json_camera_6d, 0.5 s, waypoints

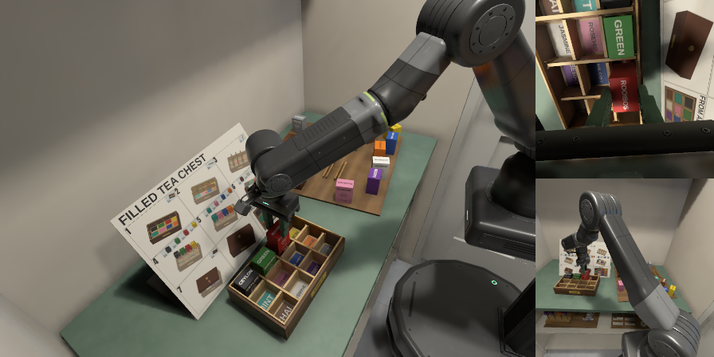R 23 121 715, 11 76 64, -79 -32 52, 33. Base. Camera 667, -11 -76 -64
{"arm": {"position": [0.023, 0.121, 0.715], "rotation": [-0.597, 0.568, -0.567, -0.794, -0.320, 0.516], "gripper": 0.033}, "base": [0.000, 0.000, 0.000]}

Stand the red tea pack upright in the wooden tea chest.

{"arm": {"position": [0.027, 0.148, 0.738], "rotation": [-0.597, 0.565, -0.569, -0.795, -0.323, 0.514], "gripper": 0.001}, "base": [0.000, 0.000, 0.000]}
